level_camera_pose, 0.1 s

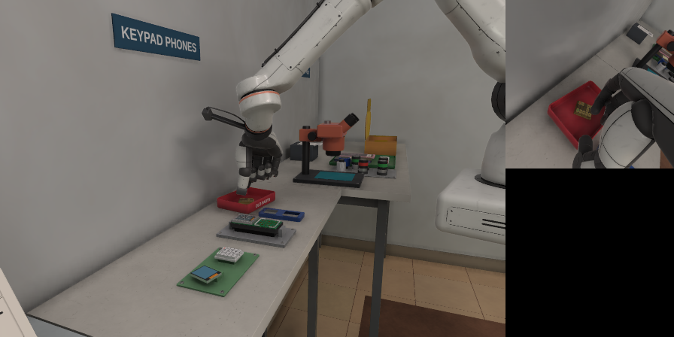R -24 255 879, -16 99 4, 18 -1 98, 26, tips 24 33 155, 24 99 157, 9 62 105, -14 57 93, -30 56 85. Base. Camera 1070, 0 21 98, 100 2 0
R494564470484599504518499598026t500500500i500500500m500500500r500500500l500500500 B500500500

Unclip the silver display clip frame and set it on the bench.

R494564457479598506526499597025
